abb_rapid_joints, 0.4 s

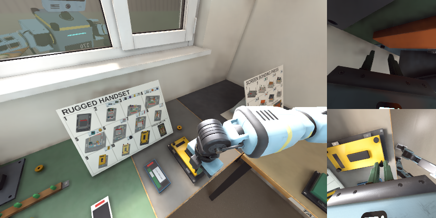R joints 115 40 -105 128 -100 78 -31, 370 -144 69, 0 0 -100, -87 -49 0, 13. L joints 80 91 -93 89 20 -58 -63, 364 793 37, 22 81 -54, -96 26 1, 39. Torso joints 422. Base. Head -3 41. Camera 190 -4 538, 75 -4 -66, -5 -100 0
T_ROB_R: MoveAbsJ [114.6,39.9,-105.0,127.6,-99.9,77.9,-30.5], vmax, fine, tool0;
T_ROB_R: g_MoveTo 12.9;
T_ROB_L: MoveAbsJ [79.8,90.9,-93.0,89.1,20.0,-58.0,-62.8], vmax, fine, tool0;
T_ROB_L: g_MoveTo 39.0;
Set_torso [421.8];
Set_base [0.0,0.0,0.0];
Set_head [-2.9,41.2];

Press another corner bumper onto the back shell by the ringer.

T_ROB_R: MoveAbsJ [113.8,39.7,-105.5,127.4,-101.2,77.5,-30.1], vmax, fine, tool0;
T_ROB_R: g_MoveTo 0.0;
Set_base [0.0,-0.3,0.0];
